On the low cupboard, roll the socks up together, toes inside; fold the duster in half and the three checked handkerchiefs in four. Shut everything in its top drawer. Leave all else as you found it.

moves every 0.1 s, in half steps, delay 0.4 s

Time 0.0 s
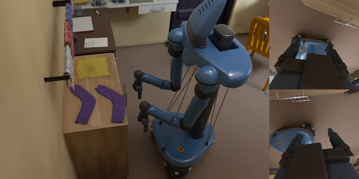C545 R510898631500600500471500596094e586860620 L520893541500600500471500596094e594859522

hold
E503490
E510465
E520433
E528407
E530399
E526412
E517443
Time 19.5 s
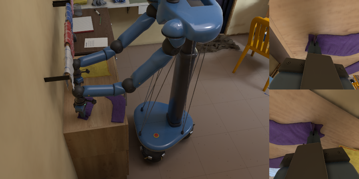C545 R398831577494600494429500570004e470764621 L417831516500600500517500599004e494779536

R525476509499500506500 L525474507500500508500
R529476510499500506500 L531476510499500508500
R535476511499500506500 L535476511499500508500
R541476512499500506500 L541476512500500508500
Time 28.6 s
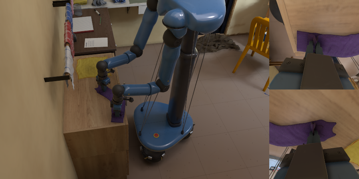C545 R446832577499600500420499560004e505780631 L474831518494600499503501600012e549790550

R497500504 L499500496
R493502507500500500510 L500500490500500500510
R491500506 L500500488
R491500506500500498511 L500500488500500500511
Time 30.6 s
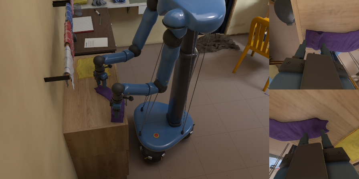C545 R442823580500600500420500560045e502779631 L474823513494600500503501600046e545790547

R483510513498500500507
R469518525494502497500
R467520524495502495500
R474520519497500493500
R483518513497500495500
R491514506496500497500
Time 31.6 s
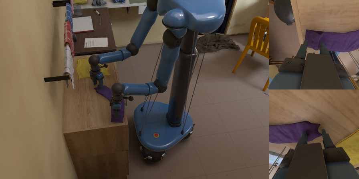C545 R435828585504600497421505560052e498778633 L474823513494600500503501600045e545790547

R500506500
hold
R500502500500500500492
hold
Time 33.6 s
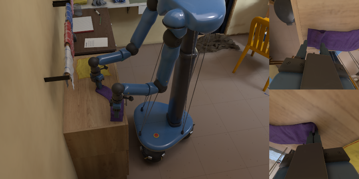C545 R437832583510599491421513560006e497778633 L474823513494600500503501600045e545790547

hold
hold
hold
hold
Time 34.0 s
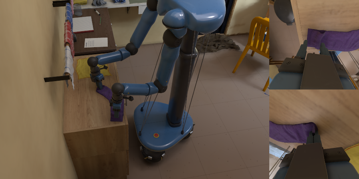C545 R439832582516598487422520559006e497777633 L474823513494600500503501600045e545790547

R504490499505500507500
R507480497512500514500
R509476494515500517500
R509476494515500519500
R509476494515500519500
R510478492517500519500
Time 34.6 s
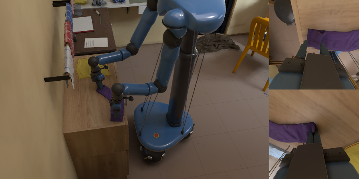C545 R439831582512599490421516560006e497778633 L474823513494600500503501600045e545790547

R512480490517500519500
R514482490514500521500
R514488488514500521500
R514496488515500519500
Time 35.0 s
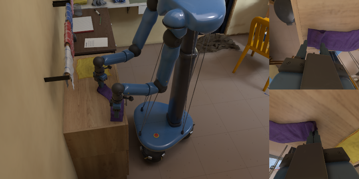C545 R441825581498600502420497561006e502779631 L474823513494600500503501600045e545790547

R517500487515500519500
R519502487517500519500
R519502485517500519500
R519502485515500519500
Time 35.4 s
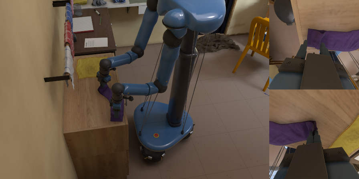C545 R444822578482597513422478559006e507780629 L474823513494600500503501600045e545790547

R519502485513500517500
R519506487510500514500
R514510488508500512500
R514516490508500512500
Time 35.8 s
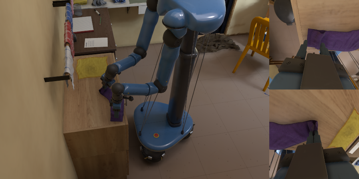C545 R448823575468591525427460555006e512781626 L474823513494600500503501600045e545790547

R514520488508500512500
R514522490508500510500
R507512493
hold
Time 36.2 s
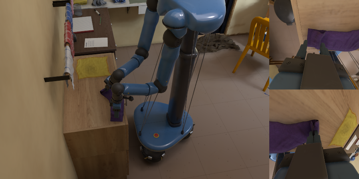C545 R452825572459585532432448552006e515781624 L474823513494600500503501600045e545790547

R502500500500500500500
R502500502
hold
R500500500500500500522
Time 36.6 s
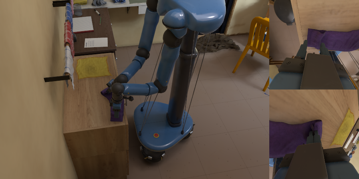C545 R454828571454581535435442549006e517780621 L474823513494600500503501600045e545790547

R500500500
hold
hold
hold
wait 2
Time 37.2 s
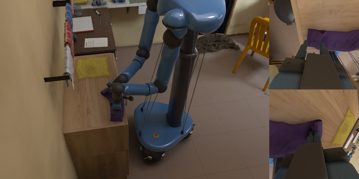C545 R454828571454581535435442549006e517780621 L474823513494600500503501600045e545790547

hold
R500500502
R495496503
R493494505
R493492507
R495492505
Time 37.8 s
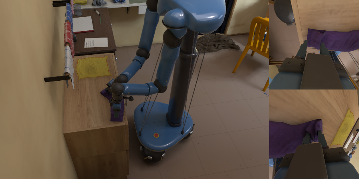C545 R454828571454581535435442549028e517780621 L474823513494600500503501600045e545790547

R500490500
R505486495
R510480492
R514474488
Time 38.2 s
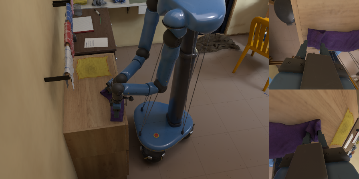C545 R453827572454581535435442549028e517780622 L474823513494600500503501600045e545790547

R519468487
R516470489496500497517
R502484498490500488500
R490500508484500477500
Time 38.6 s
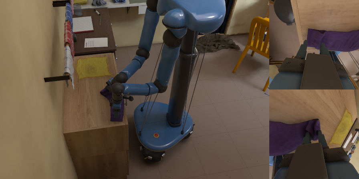C545 R454824571454581535435442549028e517780622 L474823513494600500503501600045e545790547

R486506512481500474500
R486506512481500474500
R486504512481500474500
R486504510481500474500
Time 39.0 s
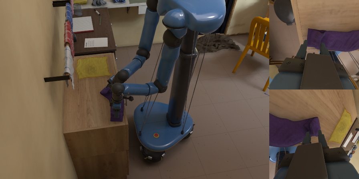C545 R457819569455583533434444550028e517780621 L474823513494600500503500600045e545790547

R488504510481500474500
R488502510481502474500
R488502512480500476500
R488500510484500479500
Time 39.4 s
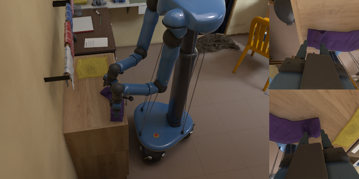C545 R454820571473594521425466557045e512780625 L474823513494600500503501600045e545790547

R493500505490500488500
hold
R502500500500500500500
hold
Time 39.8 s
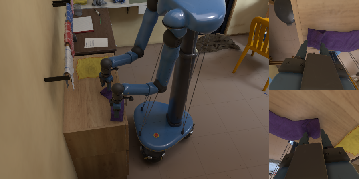C545 R450821574494600504421493560045e507780628 L474823513494600500503501600045e545790547

hold
R491496527500504502500 L493496515500486502497
R484492552497506506500 L488492530501472504500
R480490563495506507500 L487492538503470505500
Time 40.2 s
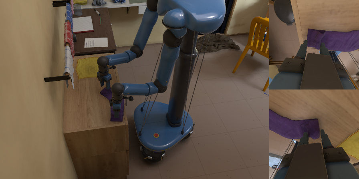C545 R450821574500600500421500561045e505780629 L474823513494600500503501600045e545790547

R480490563495506507500 L486492542503470505500
R480490561497508506500 L484494544501468504500
R480492561497508506500 L482496543501468504500
R480494561497506507500 L479496545503470507500
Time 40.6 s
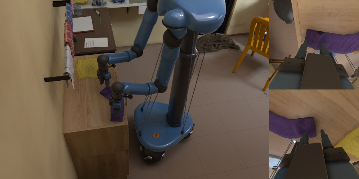C545 R448820580498600499422499563045e507781633 L472822516493600499493500600045e545790548

R480494561497506507500 L479496547503470507500
R480494561497508506500 L480498551502470502500
R478494563497510506500 L477500555500472500500
R477496565497510504500 L474500562501478496500
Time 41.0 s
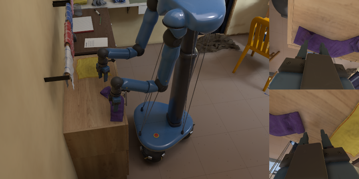C545 R443818594493600495426498567045e509784640 L469821526490599498469499595042e546790550

R479496567499510504500 L470500570500480492500
R479498569499512504500 L465502579498482491500
R477498569498514502500 L461502586499482494500
R477496569498512502500 L461504588501482496500
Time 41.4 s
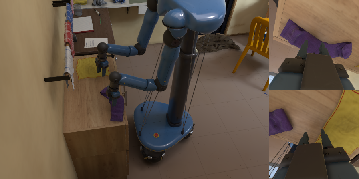C545 R439817608488599493430497571045e512786646 L464821537488599496449497586042e545790551

R479496567499512504500 L461504586499480496500
R479498565499512504500 L462504580499480494500
R480498563500512502500 L468504571501482494500
R481498557500512502500 L478506553501482494500
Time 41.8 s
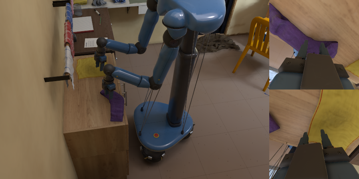C545 R434816623485599492437497577045e513787651 L456821554495600494437501577042e535788554

R482498552499512504500 L485508536501482492500
R483498548500510502500 L492510519501488492500
R484498544 L499514506499494494500
R487498536 L502520500499498494500
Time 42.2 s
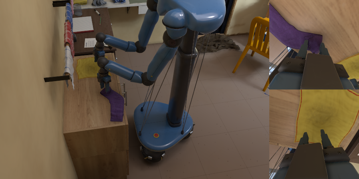C545 R429815638483598492444496583045e512787655 L448822572500600492426505567042e524784560

R490500529 L502524498499500494500
R495500515 L502524498499500494500
R499500504500500502500 L502520500499500496500
L502516500
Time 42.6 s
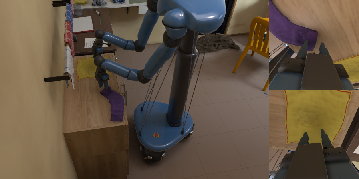C545 R425815649481598493450496586045e510787657 L446825577507599492420510560042e519782562

L502514500
L500510500
L500504500
hold
